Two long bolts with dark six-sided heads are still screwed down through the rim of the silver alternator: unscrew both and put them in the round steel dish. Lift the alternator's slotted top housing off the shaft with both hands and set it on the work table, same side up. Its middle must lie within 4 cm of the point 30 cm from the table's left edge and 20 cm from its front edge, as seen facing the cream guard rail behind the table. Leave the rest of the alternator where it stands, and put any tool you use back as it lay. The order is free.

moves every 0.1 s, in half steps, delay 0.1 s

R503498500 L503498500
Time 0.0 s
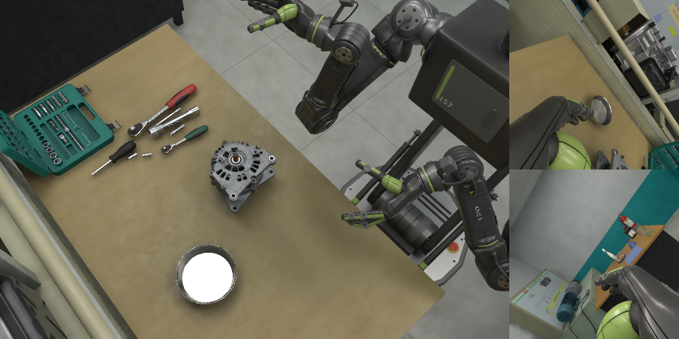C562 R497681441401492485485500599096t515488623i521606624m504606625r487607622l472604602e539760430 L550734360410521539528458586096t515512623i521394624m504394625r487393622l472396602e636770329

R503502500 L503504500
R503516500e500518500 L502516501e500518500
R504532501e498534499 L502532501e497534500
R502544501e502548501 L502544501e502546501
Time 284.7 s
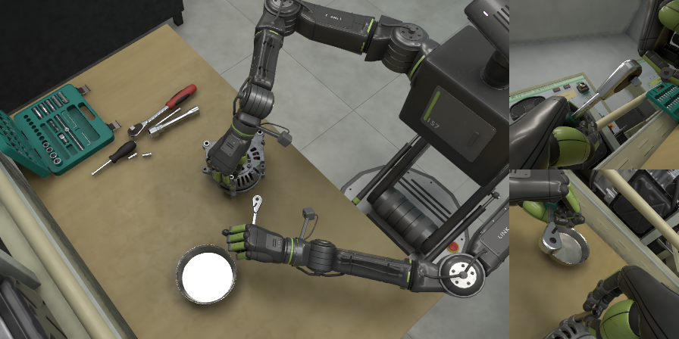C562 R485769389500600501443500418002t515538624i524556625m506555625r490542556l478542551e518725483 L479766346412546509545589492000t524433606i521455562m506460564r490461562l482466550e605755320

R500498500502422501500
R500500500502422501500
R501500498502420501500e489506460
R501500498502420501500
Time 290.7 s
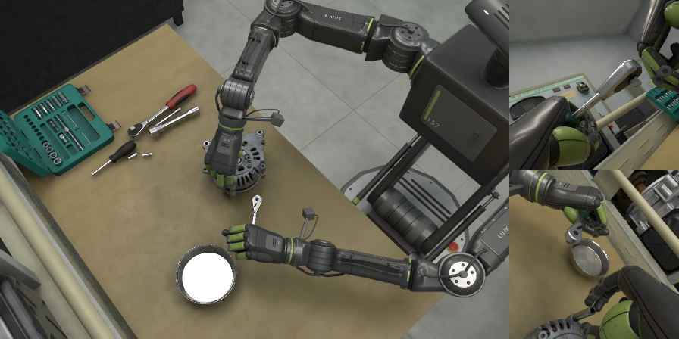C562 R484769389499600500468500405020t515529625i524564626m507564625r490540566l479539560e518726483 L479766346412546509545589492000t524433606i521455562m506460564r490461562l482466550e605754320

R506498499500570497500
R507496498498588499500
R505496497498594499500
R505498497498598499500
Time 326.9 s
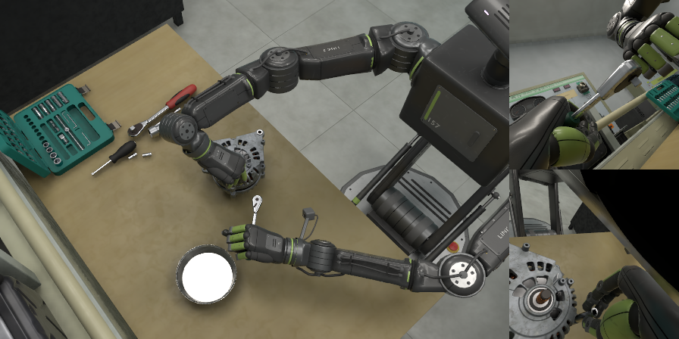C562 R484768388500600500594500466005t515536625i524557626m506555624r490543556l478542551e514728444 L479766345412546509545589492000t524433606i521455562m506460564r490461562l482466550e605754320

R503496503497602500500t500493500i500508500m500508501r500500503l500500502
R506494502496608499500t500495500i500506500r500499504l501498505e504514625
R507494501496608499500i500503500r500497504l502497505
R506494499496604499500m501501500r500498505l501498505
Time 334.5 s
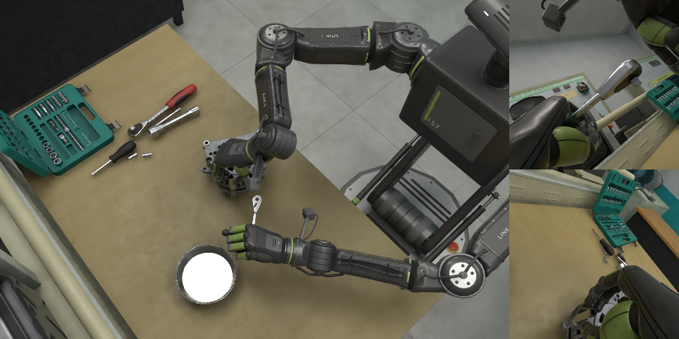C562 R485768389500600499406500535019t515530624i524564625m506564625r490540566l478539560e513726457 L479766346412546509545589492000t524433606i521455562m506460564r490461562l482466550e605754320

hold
Ri500495500m500495500
Rt500503500i500495500m500496500
Rt500503500
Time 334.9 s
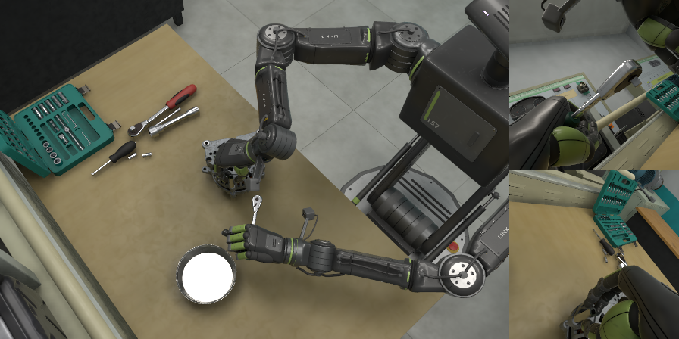C562 R485769389500600500406500535010t515534624i524560625m506558625r490540566l478539560e513726457 L479766346412546509545589492000t524433606i521455562m506460564r490461562l482466550e605754320

hold
Rm500499500
Rt501504499i499497499m500497499r500500498l501501498
R503496500500488500500t501503499m500498499r500500497
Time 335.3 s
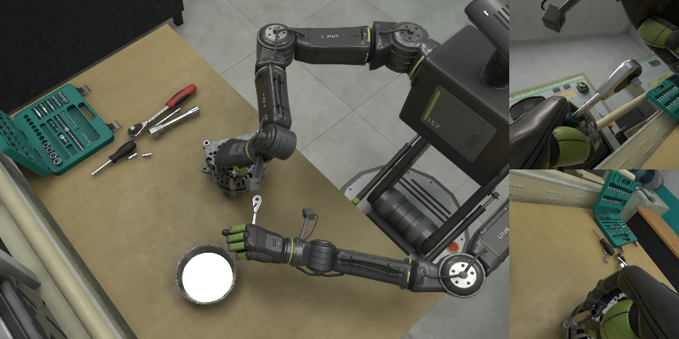C562 R485768389500600500406500535006t515536624i524557625m506556625r490540566l478539560e513726457 L479766346412546509545589492000t524433606i521455562m506460564r490461562l482466550e605754320

R503496500502448501500t501504499i499497499m500498499l501500497
R503496500502410501500r500500497l500500498
R503496503502392501500t500504499i499496499r500500497l500500498e514500594
R503496503500392503500t500505499m500499500r500500497l500500498
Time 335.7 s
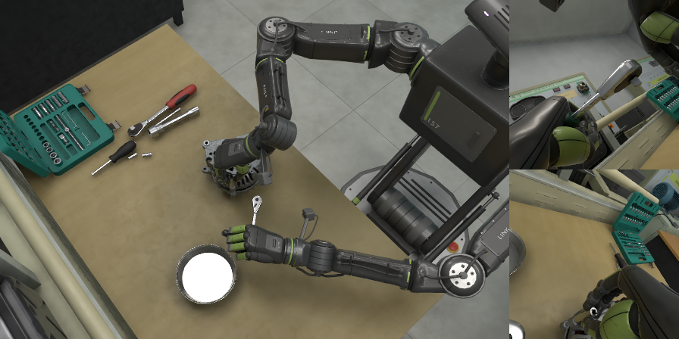C562 R485769389501600501400501491004t516536624i524557625m506554624r490540562l479540556e514726470 L479766346412546509545589492000t524433606i521455562m506460564r490461562l482466550e605754320

R503496500500396503500t499507498i499495498m500498499r500500497l501501498
R503496500499400502500t499508497i499494498l501501498
R501496498499404502500m500497499r500501498l500501498
R500496500499410502500t500509497r500501498l500500498
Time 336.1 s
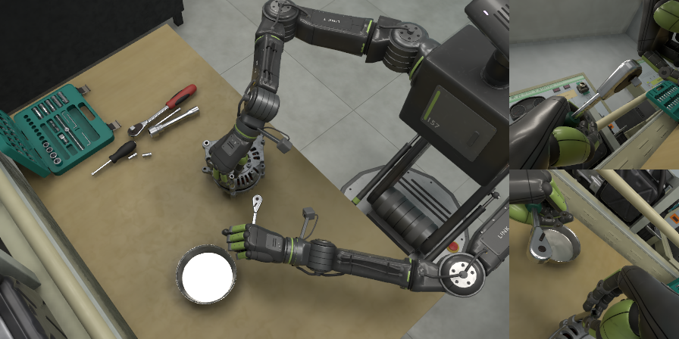C562 R485769389500600501434501425003t515537624i524556625m506554624r490540559l479540554e518728482 L479766346412546509545589492000t524433606i521455562m506460564r490461562l482466550e605754320

R500496500499414502500r500501498l500501498
R500498500502414501500t502508498m500495498r500501498
R500498500502412501500l500501499e486506457
R500498500502406501500
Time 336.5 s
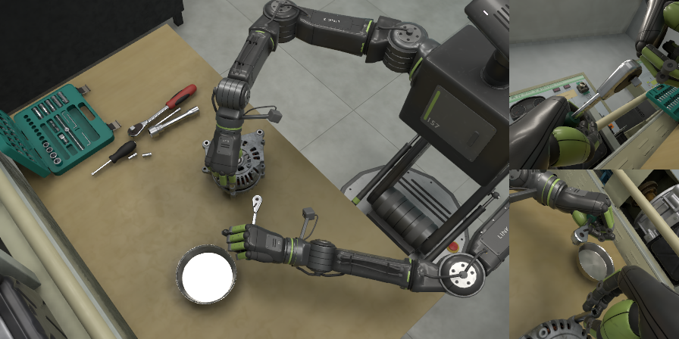C562 R485768389500600501493501400002t514537624i524555625m506554625r490541557l478542552e516730478 L479766346412546509545589492000t524433606i521455562m506460564r490461562l482466550e605754320

R500498500502400501500t501506498i499497499m500497499r500502499
R503500500502394501500t501505498m500498499
R503500500502392501500t500504498i499497499m500499499r500501500
R503500500503392503500t500504499r500500501l500500501
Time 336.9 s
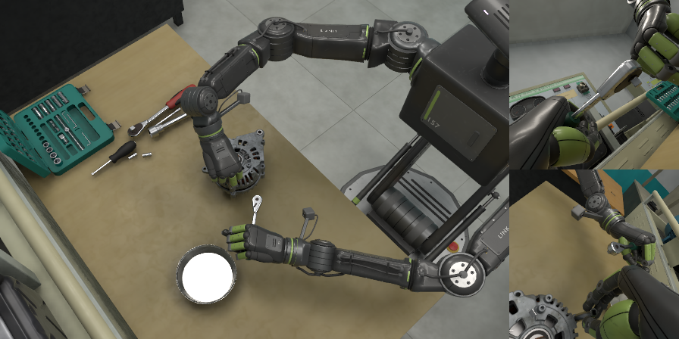C562 R484768389500600499563499422003t515537624i524556625m506553625r490543556l478542551e513731458 L479766346412546509545589492000t524433606i521455562m506460564r490461562l482466550e605754320

R503500500503396503500t500507498
R503498500503430503500t500509497i499495498m499497499
R504498501503472503500r499500499l501500499
Rt501507498
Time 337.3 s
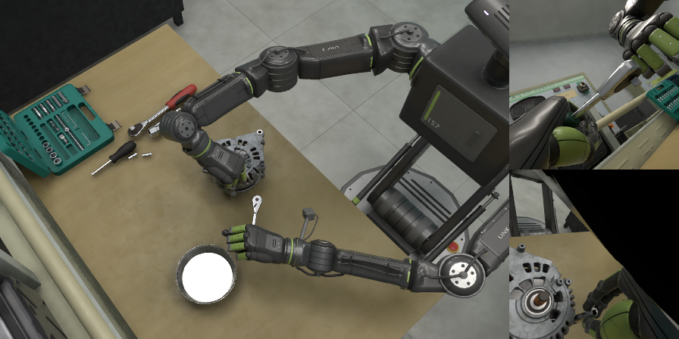C562 R484768388500600499596499472002t514537623i523555625m506554625r490543557l478542552e515727439 L479766345412546509545589492000t524433606i521455562m506460564r490461562l482466550e605754320

Rt502505499i500497499m500497499
R502498501
hold
R503498500502502501500t500503499i499499499m500499499
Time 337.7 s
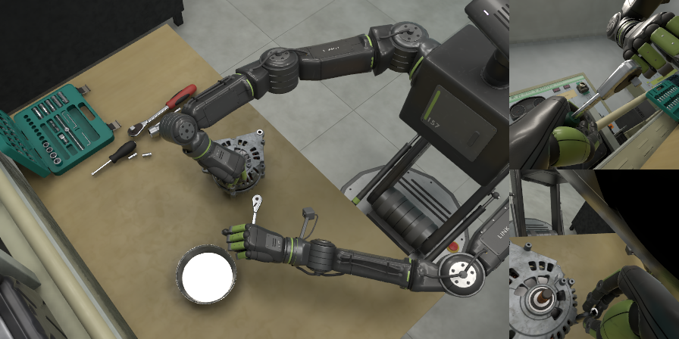C562 R484768389500600499596500473002t514537624i524555625m506554625r490543556l478542551e515727439 L479766346412546509545589492000t524433606i521455562m506460564r490461562l482466550e605754320

R504496501500506500500t499500500i499500500m500501500e499494502
R504496501500534500500t499498500i500502500m500503500e493502543
R502498501500574500500t500496500i500504500m500505500
R503498503497600500500t501493500i500507500m500509500r500499502l500499502
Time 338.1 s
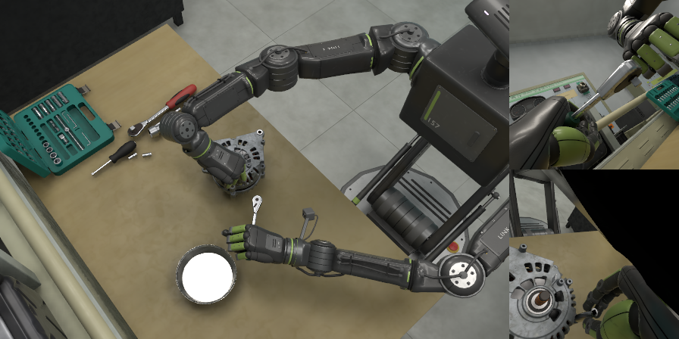C562 R484768389499600501590501456006t513536624i524557625m506556625r490543556l478542551e513728449 L479766345412546509545589492000t524433606i521455562m506460564r490461562l482466550e605754320

R505494504496608499500i500507500r500499504l500499503e502516628
R506494502496608499500t501497501r501497505l501497504
R507494498496606499500r500499506l501499505
R507494498496600499500l500500503
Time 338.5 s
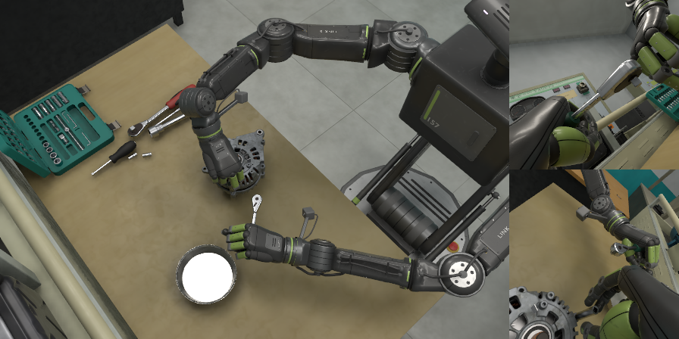C562 R484768389500600501533501405020t514529624i524564625m506564625r490540561l479539555e515730473 L479766346412546509545589492000t524433606i521455562m506460564r490461562l482466550e605754320

R507494498496594499500r500501503l500500503e516484560
R506496499497590500500r500500502
R504496498497588500500r500500502
R504496498496590499500l501500501
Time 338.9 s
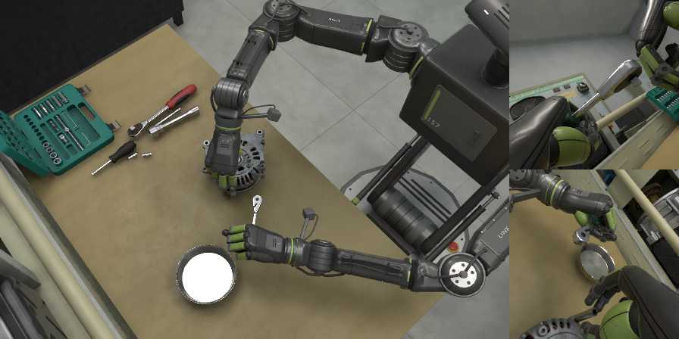C562 R485768389500600501464501407020t515530625i524565625m506564625r490541565l478539558e518727482 L479766346412546509545589492000t524433606i521455562m506460564r490461562l482466550e605754320

R504496498496594499500r500500501
R504498498498598499500
R504498498500602497500
R503498497498606499500
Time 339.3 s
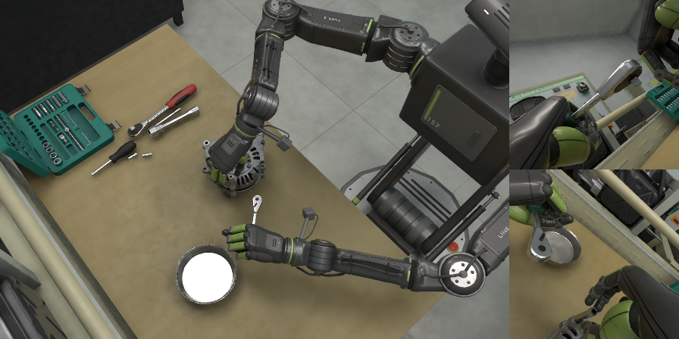C562 R485768389500600500412500452020t515530625i524565625m506564625r490541566l479539559e516727475 L479766346412546509545589492000t524433606i521455562m506460564r490461562l482466550e605754320

R501498498500610500500
R503498500501610498500
R504498501501582498500e495494421
R504498501501538498500
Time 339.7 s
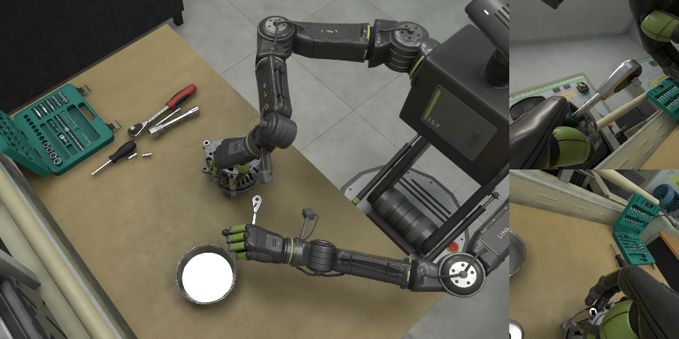C562 R485768389499600499404500527020t515530625i524565625m506564625r490541566l479539559e513726458 L479766345412546509545589492000t524433606i521455562m506460564r490461562l482466550e605754320

hold
hold
Rt500502500
Rt500506500i500497501m501496501
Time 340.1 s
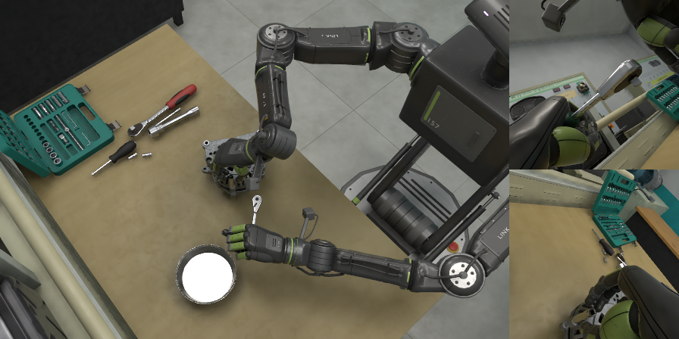C562 R485768389500600500407500536020t515530625i524565625m506564625r490541566l479539559e513726457 L479766346412546509545589492000t524433606i521455562m506460564r490461562l482466550e605754320

Rt500506500
Rt500505499i500495500m500495500
Ri500493500m500495500
R503498500t501505499i499497499m500498499
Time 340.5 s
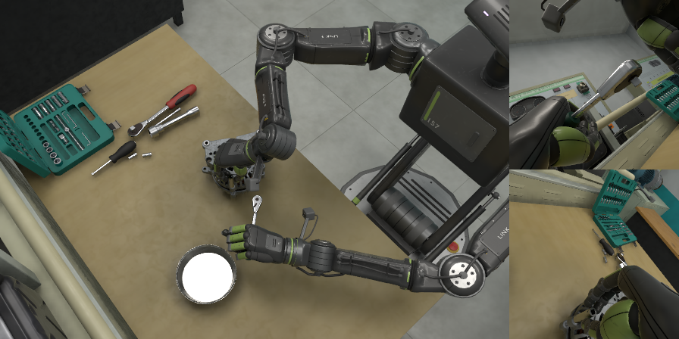C562 R485768389500600500407500536009t515536624i524561626m506560625r490541566l479539559e513726456 L479766346412546509545589492000t524433606i521455562m506460564r490461562l482466550e605755320

Rt500499500i500498500
Rt501503499i499498499m500499499r500500499
Rr500500497l500500498
R503496500500472500500t500504499m500498500
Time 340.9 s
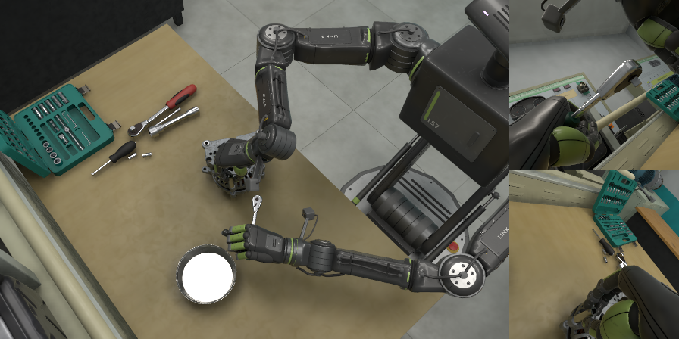C562 R485768389500600500407500536006t515537624i524558626m506558625r490541565l479539559e513726456 L479766346412546509545589492000t524433606i521455562m506460564r490461562l482466550e605755320

R503496500502428501500r500500497l500500497
R503496503500400503500t500504499i500497499r500500497
R503496503500392503500t500505499m500498499l501501498
R504496501500394503500t500506498i500496498r500500497l501501498e518504579
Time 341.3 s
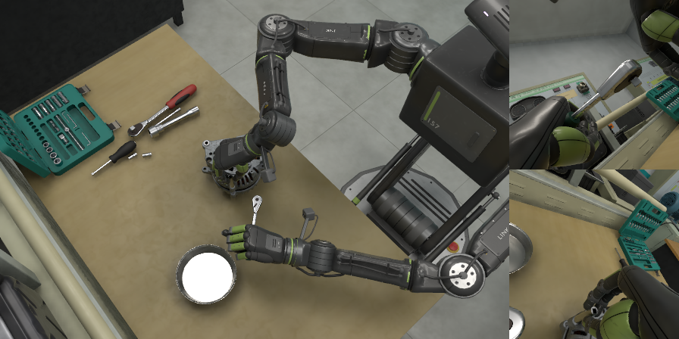C562 R485769389500600500402500482004t515538624i524558625m506556625r490540561l479539556e515727472 L479766346412546509545589492000t524433606i521455562m506460564r490461562l482466550e605755320

R503496500500398503500t500507498i499495499l501501498
R501496498500402503500t500508497i499495498m499497499r500501497l500500498
R500496500500408500500t500508497l500500498
R500496500500412500500t501509497i499495498m500495498r500501498
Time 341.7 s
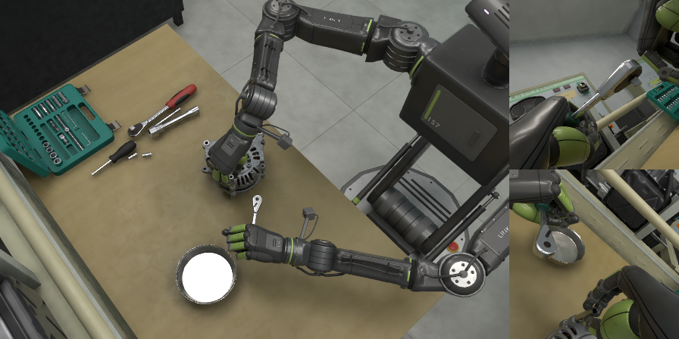C562 R485769389500600501440501420002t514539623i524557625m506556625r490541559l479540553e518728482 L479766346412546509545589492000t524433606i521455562m506460564r490461562l482466550e605754320

R500496500499414502500m500495498r500501498l500501498
R500496500499414502500
R500498500502410501500r499501499
R501498498502404501500e482506431
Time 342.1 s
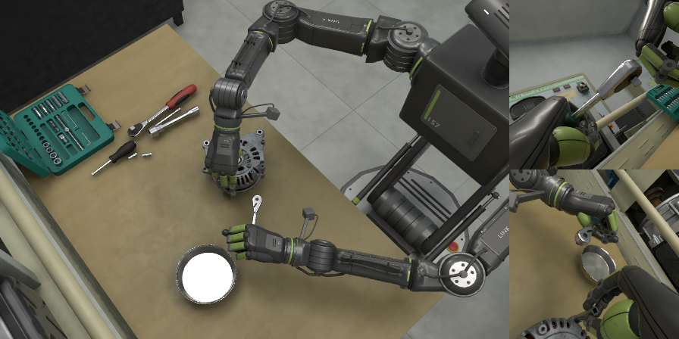C562 R485768389500600500500500400002t515539623i524557625m506556624r490542556l478541551e516731477 L479766346412546509545589492000t524433606i521455562m506460564r490461562l482466550e605754320

R501500498502398501500
R501498498502392501500
R503498500503390503500
R503498500503390503500
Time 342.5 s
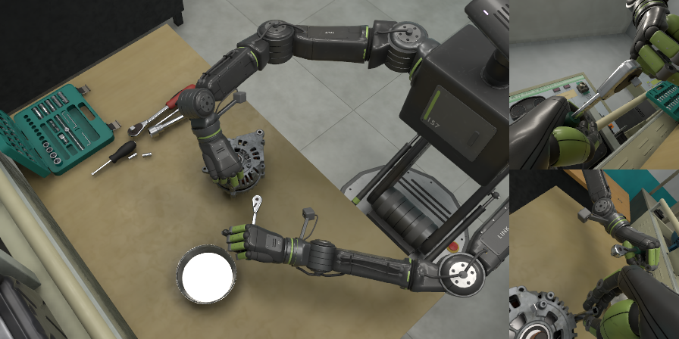C562 R484768389500600499569499428002t515539623i524557625m506555624r490542556l478541551e513730455 L479766346412546509545589492000t524433606i521455562m506460564r490461562l482466550e605754320

R503498500503408503500
R504498501503450503500
R505498504503484503500
Rt501505499i499497500m500498499r500501499l500501500
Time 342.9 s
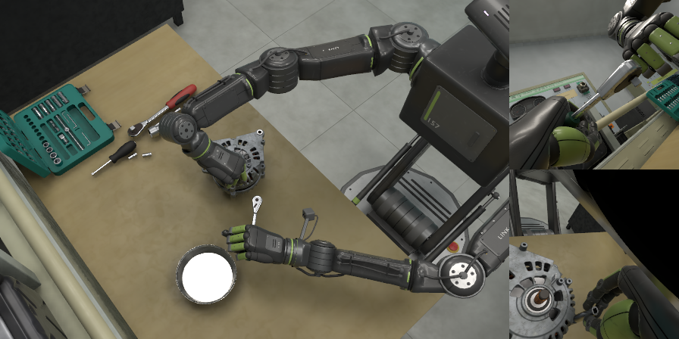C562 R484768388500600499596500472002t514539623i524557625m506555624r490542556l478541551e515727439 L479766345412546509545589492000t524433606i521455562m506460564r490461562l482466550e605754320

Rr500501500
R503498500502502501500t501503499i499498499
R504498498502506501500t500501499i500499499m500499500r500499500l500499500
R503498500500524500500t500499499i500502499m500502500e494500526
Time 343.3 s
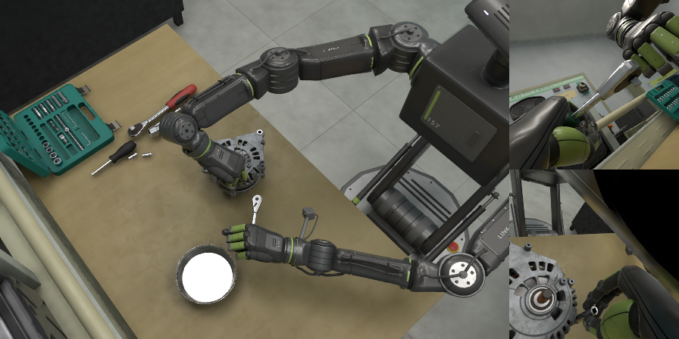C562 R484768389500600500596500472003t514539624i524557625m506555624r490543556l478542551e514727439 L479766346412546509545589492000t524433606i521455562m506460564r490461562l482466550e605754320

R502498501498562499500t500497500i500504500m500504500
R502498504498594499500t500494500i500507500m500507500r500500502l501500501
R505496504497606500500t500493500i500507500m500507500r500500504e499520628
R506492502497608500500t501495501i500503501m500505501r500499503l501498505
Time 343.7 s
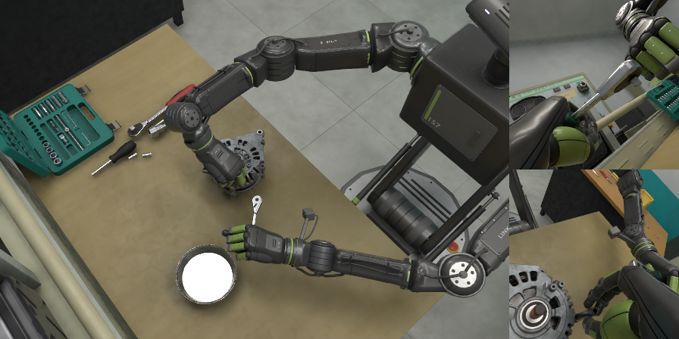C562 R484768389500600501571501429013t514534624i524563625m506561624r490542557l478541551e513730461 L479766346412546509545589492000t524433606i521455562m506460564r490461562l482466550e605754320

R506494499496606499500t501497501r500498506l500499503e516498606
R505494497496602499500i500499500r500499505l501498504
R507494498496596499500t500499500r500500504l501499504
R506494499494592501500r500500502l501500504
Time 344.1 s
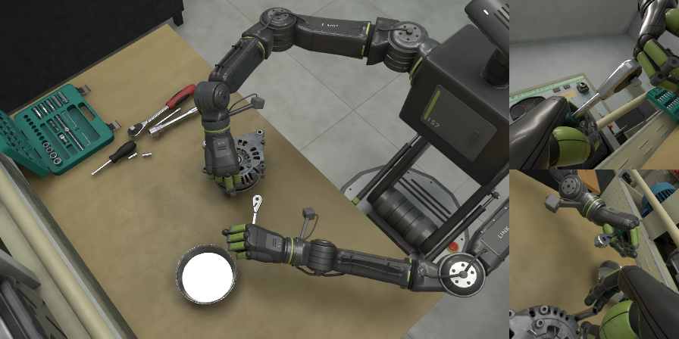C562 R484768389500600501502501400020t515530624i524564625m506565625r490540563l479539556e517729479 L479766346412546509545589492000t524433606i521455562m506460564r490461562l482466550e605754320

R506496499497590500500r500500502l500500502
R506496499498588499500l500500501
R504496498498590499500
R504498498498596499500
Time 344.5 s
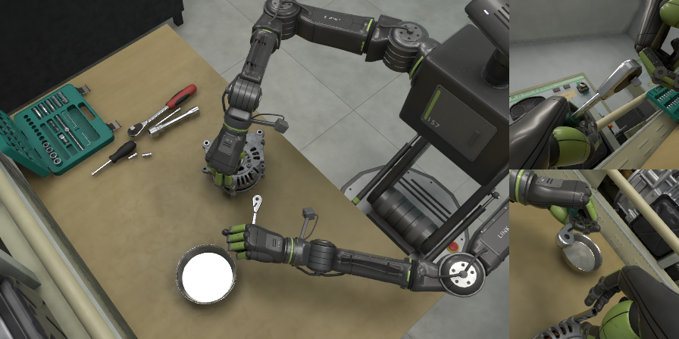C562 R485768389500600501440501420020t515529624i524564625m506565625r490540566l479539559e517727481 L479766346412546509545589492000t524433606i521455562m506460564r490461562l482466550e605754320

R503498497497602500500
R503498497498606499500
R503498500498608499500e482494411
R503498500498608499500
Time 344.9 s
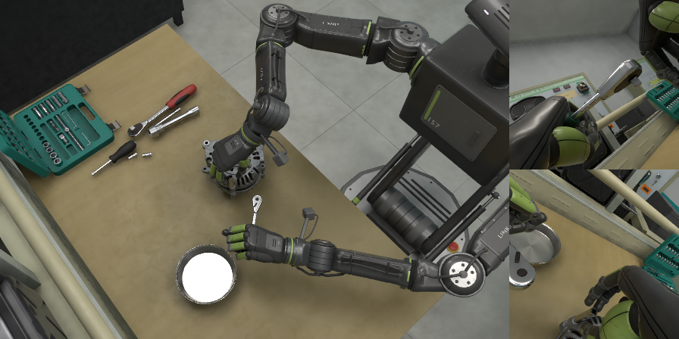C562 R485768389500600499401500484020t515529624i524564625m506565625r490540566l479539559e514727468 L479766346412546509545589492000t524433606i521455562m506460564r490461562l482466550e605754320

R503498500501592498500
R503498500501552498500
hold
hold
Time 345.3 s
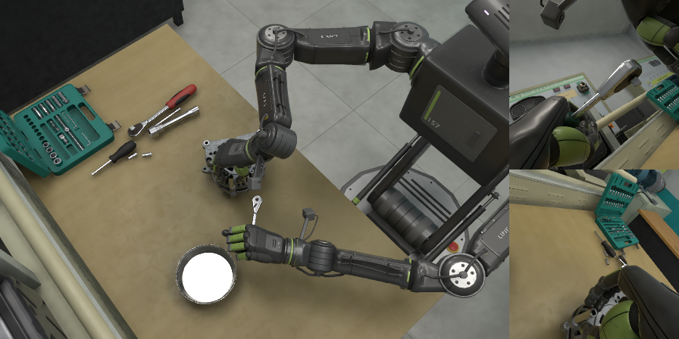C562 R484768389499600499406500535020t515529624i524564625m506565625r490540566l479539559e513727457 L479766345412546509545589492000t524433606i521455562m506460564r490461562l482466550e605754320

R504498501
hold
hold
R504498498
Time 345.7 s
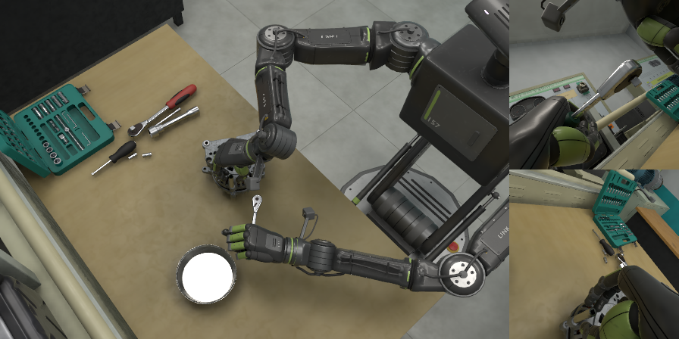C562 R485768389500600499406500535020t515529624i524564625m506565625r490540566l479539559e513727456 L479766346412546509545589492000t524433606i521455562m506460564r490461562l482466550e605754320

hold
hold
R503498500t500503500i500497500m500496500
Rt500505500i500495500m500495500
Rm500495500
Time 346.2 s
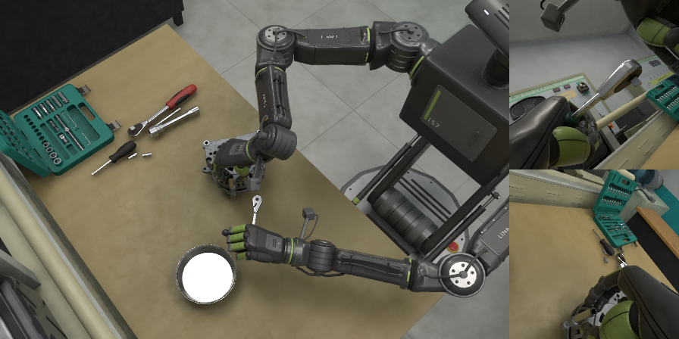C562 R485768389500600499406500535017t515531624i524563625m506563626r490540566l479539559e513727456 L479766346412546509545589492000t524433606i521455562m506460564r490461562l482466550e605754320

Rt500504500i500495500m500495500
Rt500504500i500496500
Rt500504499i499498499m500498499
Rt500502500i500499500m500499500
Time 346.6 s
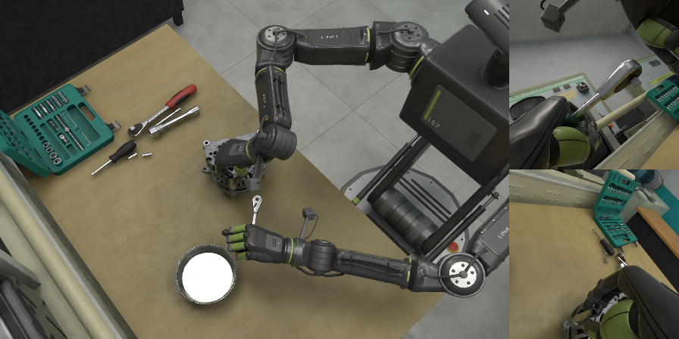C562 R485768389500600499406500535006t515536624i524557625m506557626r490540566l479539559e513727456 L479766346412546509545589492000t524433606i521455562m506460564r490461562l482466550e605754320

Rt500502499i500498499m500498499
R503496500500498500500t501504499i500497499m500497499r500500498l500501498
R503496500502464501500r500500497l501500497e502492530
R503496500502422501500t501505498l501500497
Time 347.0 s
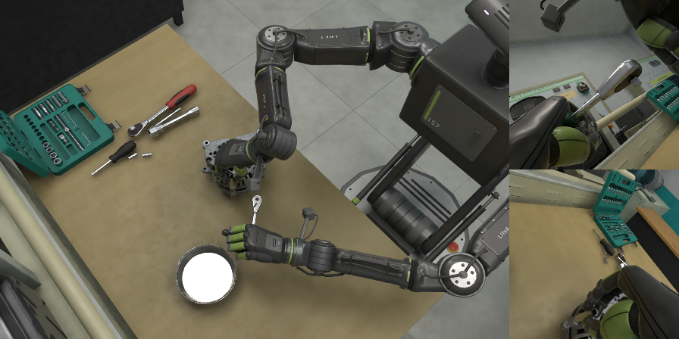C562 R485768389500600500405500532004t515537624i524556625m506555625r490540565l478539558e513726459 L479766346412546509545589492000t524433606i521455562m506460564r490461562l482466550e605754320

R503496503502398501500t500506498i499497499m500498499r500500497l501500498
R503496503502392501500t500507498i499496499m500498499r500500497l500500498
R503496503500394503500t499507498i499495499m500497499l500500498
R503496500500398503500t499508497i499494498r500500497l500501498e517502565
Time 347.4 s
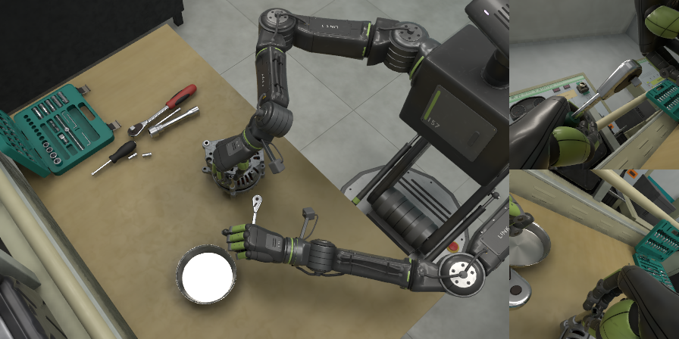C562 R485769389501600501408501460003t516538624i524557625m506555624r490540561l479539555e516728477 L479766346412546509545589492000t524433606i521455562m506460564r490461562l482466550e605754320

R501494498500402503500i498494498l501501498
R500496500499408502500t500508497i498494498m500496498r500501497l500501498
R502498501499412502500l500501498
R499496502500414500500
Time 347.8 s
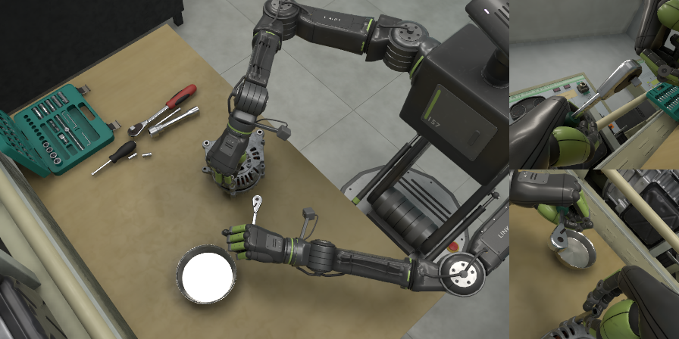C562 R485769389500600501456501410002t514538623i523555625m506555625r490541558l479540552e518729482 L479766346412546509545589492000t524433606i521455562m506460564r490461562l482466550e605754320

R500496500502414501500m500495498r500501499l500501499
R500498500502410501500
R500500500502402501500
R500500500502396501500r499501499
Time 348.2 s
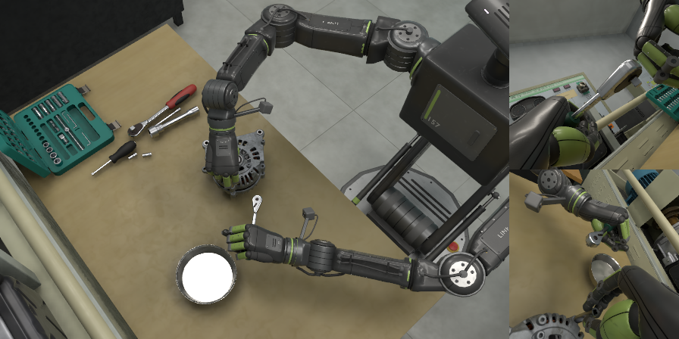C562 R484768389500600501521500402002t515538623i523556625m506555625r490542557l478542551e515731472 L479766346412546509545589492000t524433606i521455562m506460564r490461562l482466550e605754320

R501498498502392501500e486490385
R503498500503392503500
R503498500503390503500
R503498500503414503500
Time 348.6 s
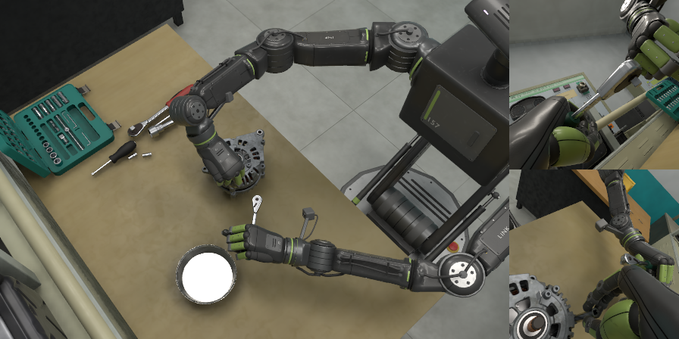C562 R484768389500600499584500446002t515538623i523556625m506555625r490542556l478542551e513728446 L479766346412546509546589492000t524433606i521455562m506460564r490461562l482466550e605754320

R504498501503458503500
hold
hold
hold
